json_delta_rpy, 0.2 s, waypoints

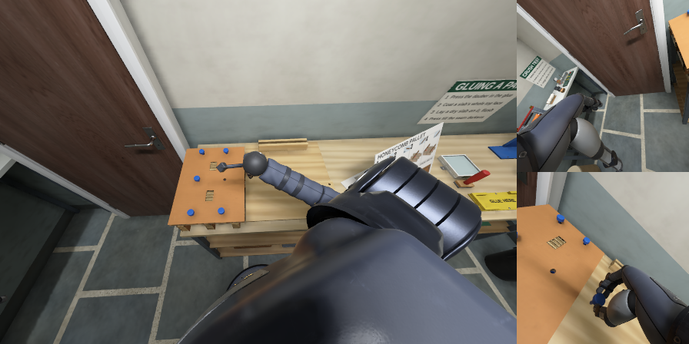R 451 -265 172, -1 -1 -100, 86 -51 0, 17, tips 15 31 124, 24 63 125, 6 62 125, -10 42 56, -22 42 51. L 380 420 299, 0 0 -100, -100 0 0, 96, tips 15 12 123, 21 -106 124, 4 -106 125, -13 -107 122, -28 -104 102. Base. Head -38 55. Camera 107 -43 766, 45 -35 -82, -61 -79 0

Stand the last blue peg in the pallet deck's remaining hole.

{"right": {"position": {"x": 35.8, "y": 37.4, "z": -0.3}, "rotation": {"roll": 0.4, "pitch": -0.3, "yaw": 6.9}, "grip": 0.02, "thumb": {"thumb_x": 1.2, "thumb_y": 17.2, "thumb_z": -5.8}, "index": {"index_x": -1.4, "index_y": -8.1, "index_z": -2.4}, "middle": {"middle_x": 0.0, "middle_y": -9.2, "middle_z": -3.9}, "ring": {"ring_x": -0.1, "ring_y": -0.2, "ring_z": -0.2}, "little": {"little_x": 0.6, "little_y": -0.8, "little_z": 0.8}}, "left": {"position": {"x": 0.0, "y": -0.1, "z": 0.0}}, "base": {"forward": 0.1, "left": 0.0, "turn_left": 0.0}}
